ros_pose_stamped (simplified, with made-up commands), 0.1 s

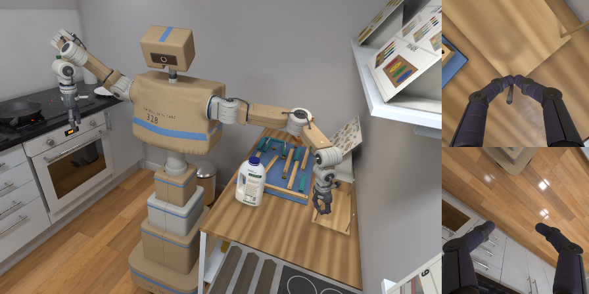R 294 -311 332, 1 0 -100, 80 61 0, 62, tips 0 -40 146, 0 39 147. L 62 755 73, -20 18 -96, 69 73 0, 0, tips 0 5 146, 0 -8 146. Base. Camera 1006 593 837, -82 -28 -50, -36 93 7
right_pose: {position: {x: 0.2939, y: -0.3110, z: 0.3316}, orientation: {x: 0.444, y: 0.896, z: 0.000, w: 0.004}}
right_gripper: {position: 0.0620}
right_thumb: {thumb_x: 0.0000, thumb_y: -0.0396, thumb_z: 0.1463}
right_index: {index_x: 0.0000, index_y: 0.0390, index_z: 0.1468}
left_pose: {position: {x: 0.0623, y: 0.7554, z: 0.0735}, orientation: {x: -0.365, y: -0.921, z: -0.049, w: 0.127}}
left_gripper: {position: 0.0000}
left_thumb: {thumb_x: 0.0000, thumb_y: 0.0051, thumb_z: 0.1457}
left_index: {index_x: 0.0000, index_y: -0.0084, index_z: 0.1465}
base: {forward: 0.0000, left: 0.0000, turn_left: 0.000}

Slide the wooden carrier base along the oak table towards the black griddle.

right_pose: {position: {x: 0.2937, y: -0.3109, z: 0.3314}, orientation: {x: 0.444, y: 0.896, z: 0.000, w: 0.003}}
right_thumb: {thumb_x: 0.0000, thumb_y: -0.0395, thumb_z: 0.1463}
right_index: {index_x: 0.0000, index_y: 0.0387, index_z: 0.1467}
left_pose: {position: {x: 0.0704, y: 0.7494, z: 0.0726}, orientation: {x: -0.271, y: -0.953, z: -0.036, w: 0.131}}
left_thumb: {thumb_x: 0.0000, thumb_y: 0.0032, thumb_z: 0.1439}
left_index: {index_x: 0.0000, index_y: -0.0038, index_z: 0.1452}
